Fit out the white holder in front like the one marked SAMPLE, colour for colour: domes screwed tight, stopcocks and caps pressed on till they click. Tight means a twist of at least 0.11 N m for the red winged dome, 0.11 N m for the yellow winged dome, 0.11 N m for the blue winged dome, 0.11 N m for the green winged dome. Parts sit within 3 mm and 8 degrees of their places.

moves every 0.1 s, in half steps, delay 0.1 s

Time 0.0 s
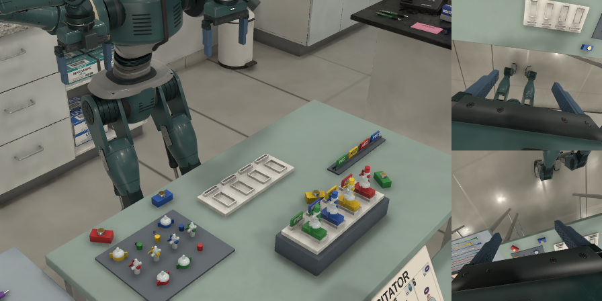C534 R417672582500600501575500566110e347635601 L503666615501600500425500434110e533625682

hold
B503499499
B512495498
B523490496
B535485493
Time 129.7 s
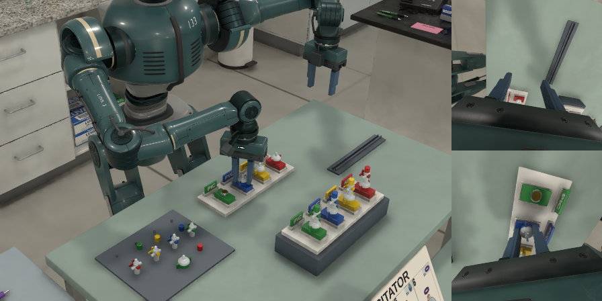C534 R514733555500600501407500538025e446688527 L570697617500600499574499432060e574654692

R500500500500556500500
R500500500500540500500
R500500500500524500500
hold
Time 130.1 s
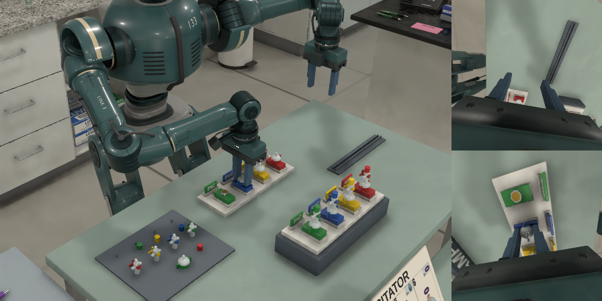C534 R514733555500600501433499574025e446691528 L570697617500600499574499432060e574654692

hold
R500500500500500500523
hold
hold
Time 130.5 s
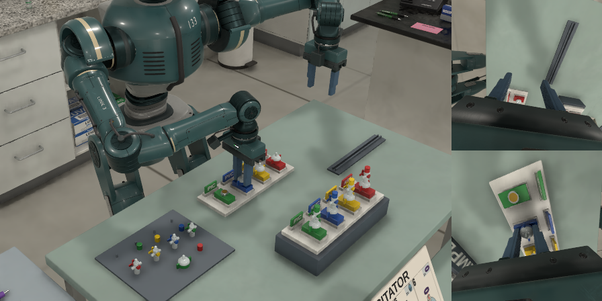C534 R514733555500600501434499575029e446691528 L570697617500600499574499432060e574654692

hold
hold
hold
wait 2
R500488500
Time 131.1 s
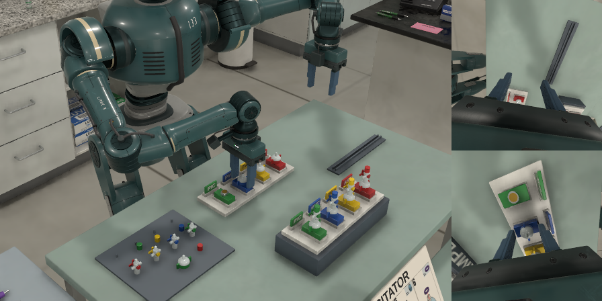C534 R514733555500600501434499575048e446691528 L570697617500600499574499432060e574654692

R498476496500500500494
R490470479500494500500
R478474456500488500500
R465484425500480500500
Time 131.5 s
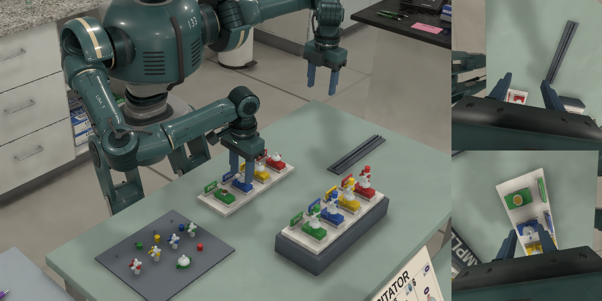C534 R512728551500600501431500572042e444688525 L570697617500600499574499432060e574654692

R452496400500472500500
R445500387500470500500
R445500385500468500500
R445500385500468502500
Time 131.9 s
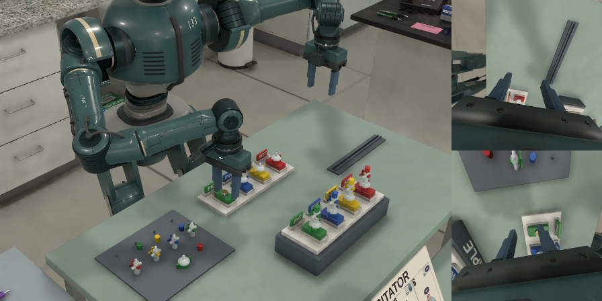C534 R502727531501600501419500558042e432686520 L570697617500600499574499432060e574654692

R445500385500468502500
R443500383500468500500
R443500385500468500500
R447500390498468500500
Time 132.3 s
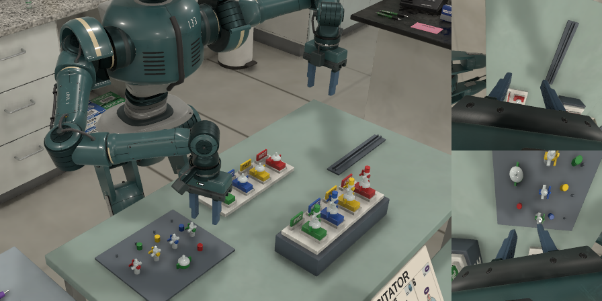C534 R489727504500600502406500535042e416681516 L570697617500600499574499432060e574654692

R455504404498472500500
R467508431500480500500
R478512456500488500500
R490512481
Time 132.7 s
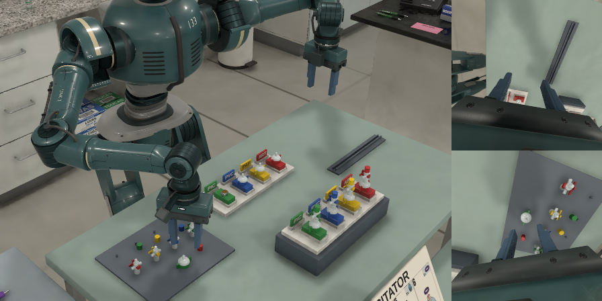C534 R481729488500600502402500520042e412679515 L570697617500600499574499432060e574654692

R497510494498498500500
hold
R500504500
R500502500
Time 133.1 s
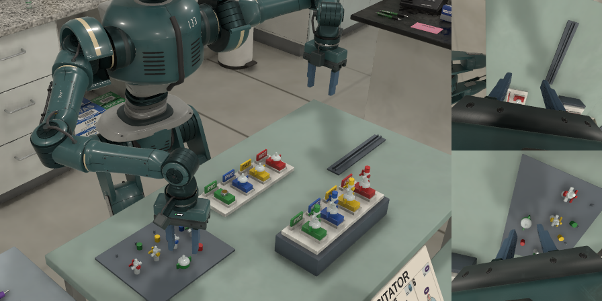C534 R481730487500600501402500519042e412679515 L570697617500600499574499432060e574654692

hold
hold
R500512498
R502524496500502500500
R502538496
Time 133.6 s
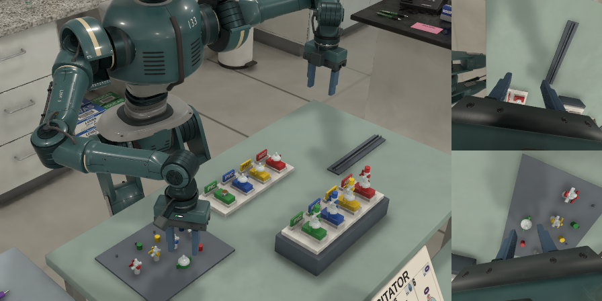C534 R480732487500600501402500520042e412680515 L570697617500600499574499432060e574654692

R502544498500502500486
R500534500
R500520500
hold
